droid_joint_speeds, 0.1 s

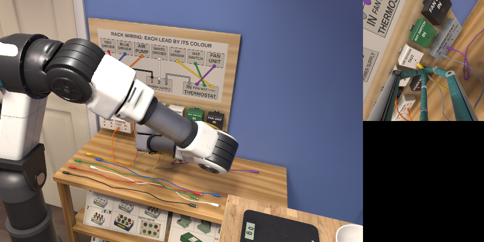R joints 20 56 -64 110 -23 -56 -86, 605 -294 946, 85 -12 -51, -51 7 -86, 0, tips 0 0 199, 5 5 201, -5 5 201. Torso joints 514. Base. Camera -521 -507 1629, 86 12 -50, 17 -99 4

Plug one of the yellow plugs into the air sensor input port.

[0.13, 0.01, -0.02, 0.04, 0.31, -0.03, -0.19, 0.65, 0.000, 0.000, 0.000, 0.000, 0.000, 0.000, 0.000, 0.000, 0.000, 0.000, 0.000, 0.000, 0.00]
